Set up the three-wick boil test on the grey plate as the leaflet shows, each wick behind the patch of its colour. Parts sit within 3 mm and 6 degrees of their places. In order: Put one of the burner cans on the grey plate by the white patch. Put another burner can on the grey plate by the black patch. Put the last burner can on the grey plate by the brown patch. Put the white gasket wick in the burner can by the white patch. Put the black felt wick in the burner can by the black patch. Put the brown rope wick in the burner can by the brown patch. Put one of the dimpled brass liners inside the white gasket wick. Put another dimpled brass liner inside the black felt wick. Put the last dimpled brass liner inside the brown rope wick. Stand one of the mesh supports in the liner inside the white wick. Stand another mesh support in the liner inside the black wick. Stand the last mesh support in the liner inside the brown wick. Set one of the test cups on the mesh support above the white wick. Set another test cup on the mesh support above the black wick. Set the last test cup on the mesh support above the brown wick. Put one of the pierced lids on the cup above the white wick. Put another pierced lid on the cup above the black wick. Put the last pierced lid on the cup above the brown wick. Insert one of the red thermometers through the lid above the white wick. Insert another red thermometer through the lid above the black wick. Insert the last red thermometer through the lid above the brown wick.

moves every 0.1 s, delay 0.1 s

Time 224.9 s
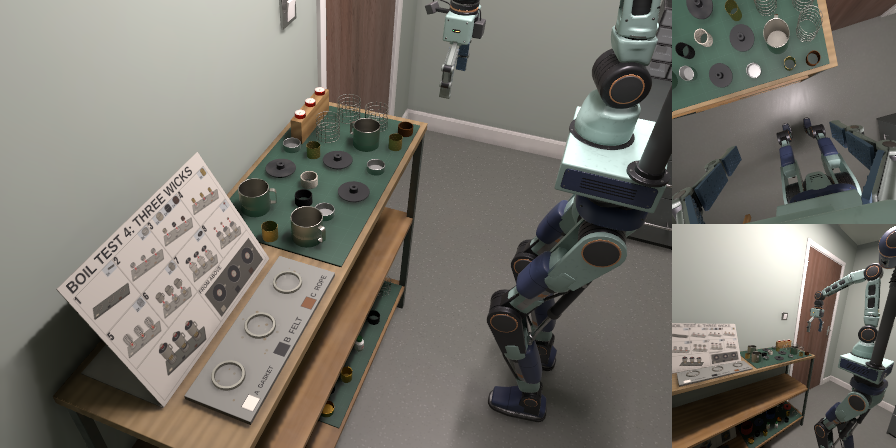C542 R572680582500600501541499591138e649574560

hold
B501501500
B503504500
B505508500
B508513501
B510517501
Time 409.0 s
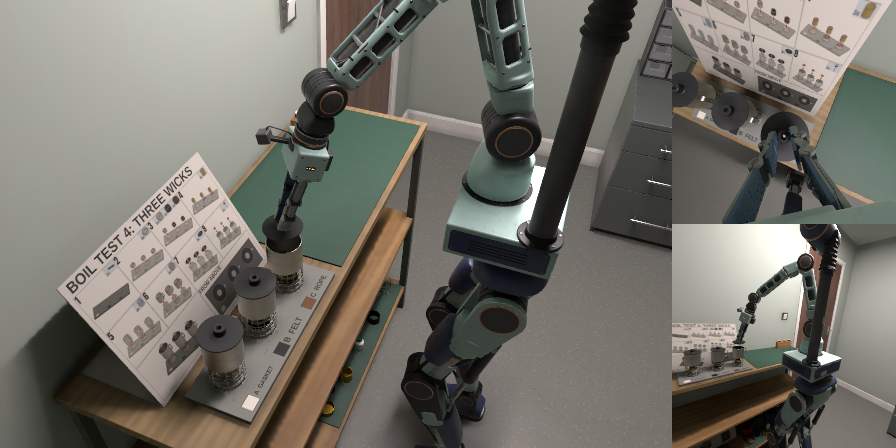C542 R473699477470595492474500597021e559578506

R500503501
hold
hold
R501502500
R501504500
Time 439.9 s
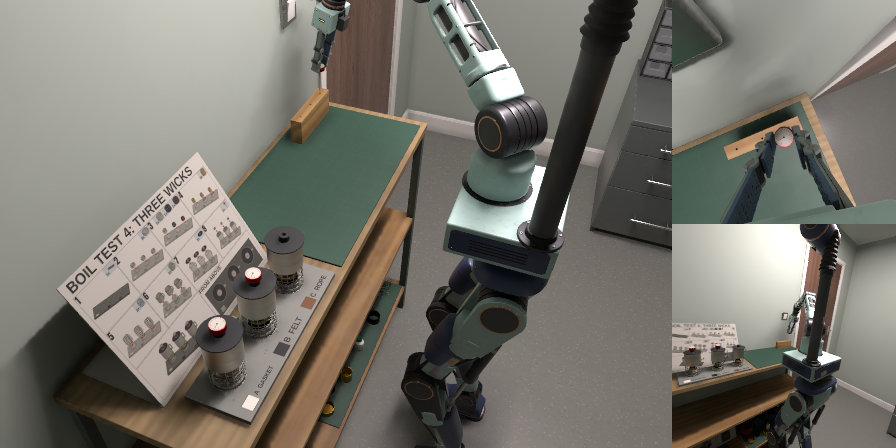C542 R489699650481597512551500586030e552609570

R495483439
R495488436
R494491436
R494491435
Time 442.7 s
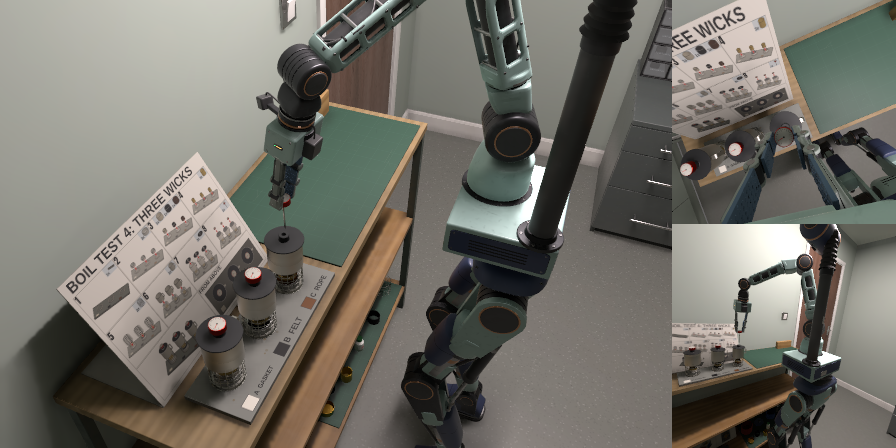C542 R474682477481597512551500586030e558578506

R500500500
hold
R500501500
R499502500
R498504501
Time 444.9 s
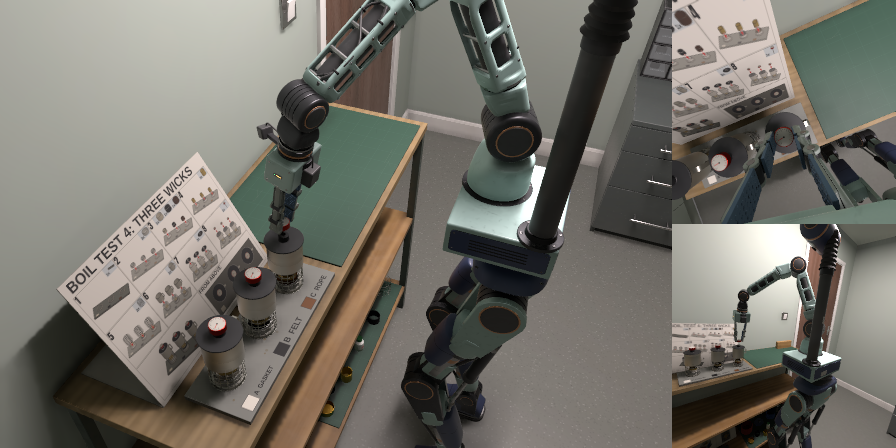C542 R473700477481598512551500586030e549582505

R500510500
R500503500500500500513
hold
R500500500
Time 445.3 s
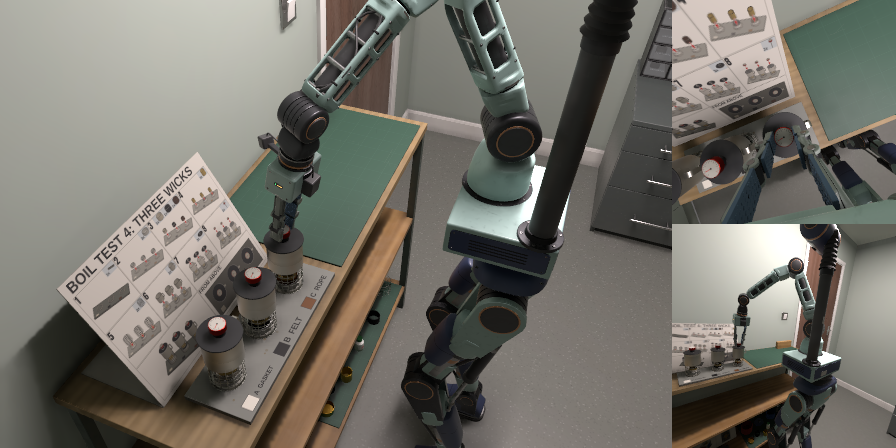C542 R473702477481598512551500586038e547583505

hold
R500500500
R500494500
R500487500500500500522
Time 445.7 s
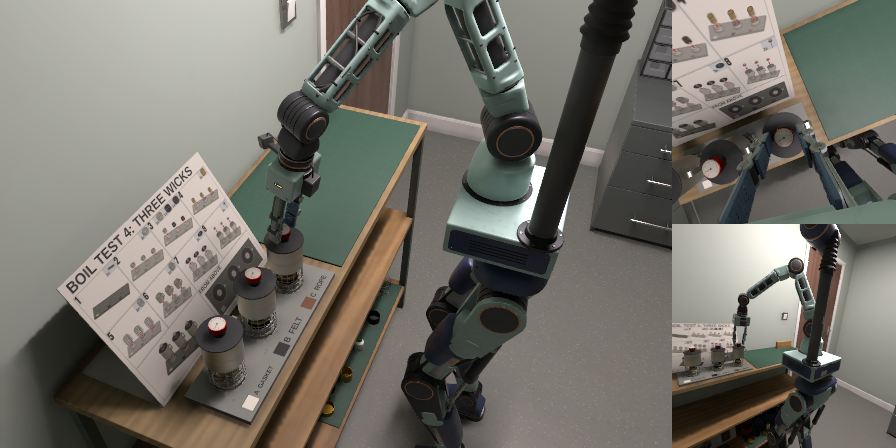C542 R473702477481598511551500586043e548582505

R502475498
R506466496500500500537
R514462492
R521463488
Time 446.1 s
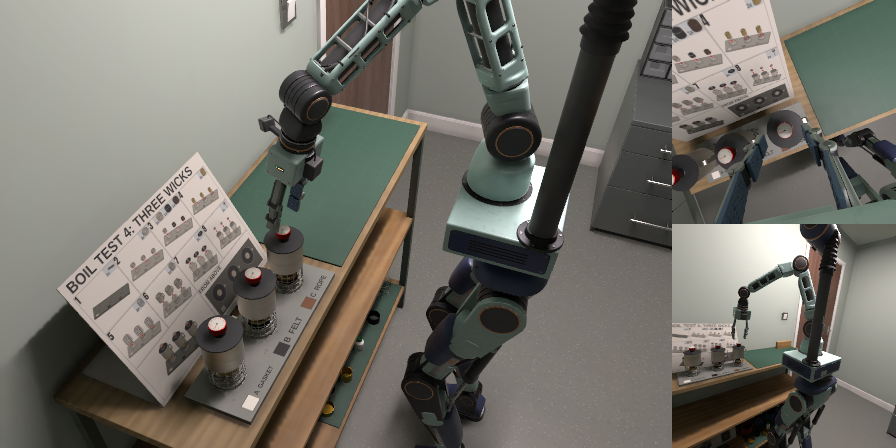C542 R477686475481597511551500586080e557578505

R525471485
R526481484
R521489487
R514494492
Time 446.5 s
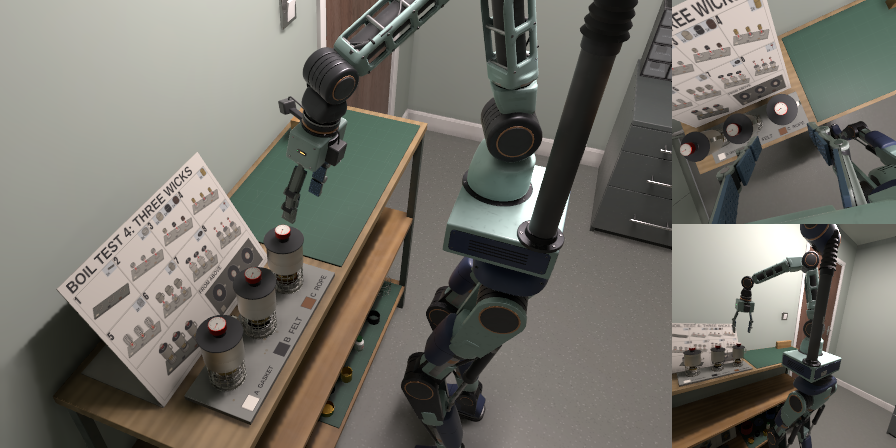C542 R487678469480597512551500586080e568575503

R507498496
hold
hold
R500500500
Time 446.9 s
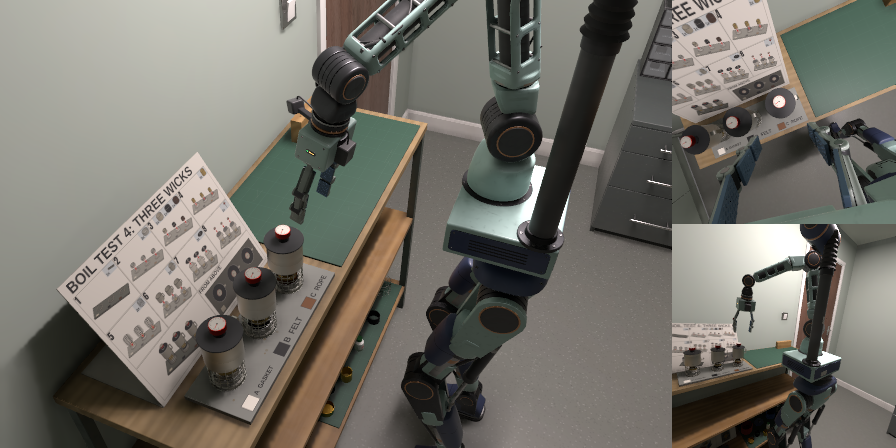C542 R488678468481597512551500586080e569575503

hold
hold
hold
hold
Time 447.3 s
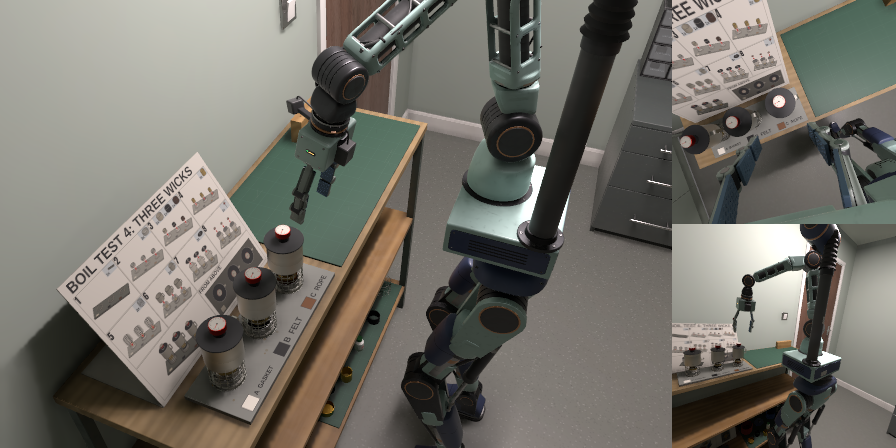C542 R488678468481597512551500586080e569575503

hold
hold
hold
hold
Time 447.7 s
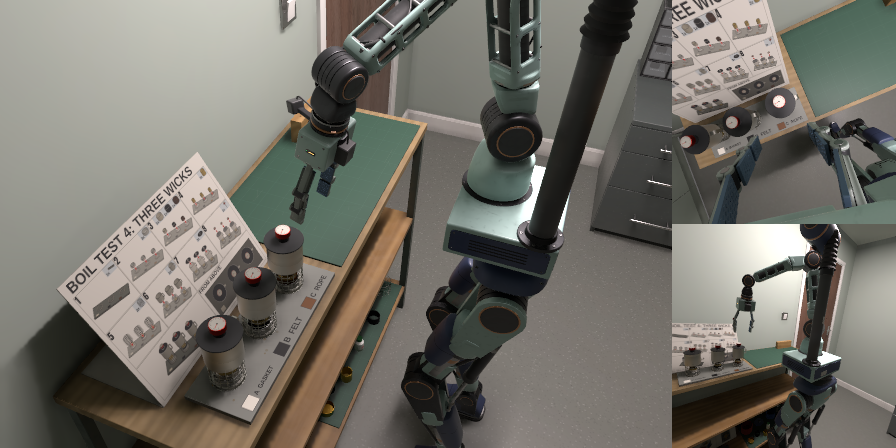C542 R488678468481597512551500586080e569575503

done
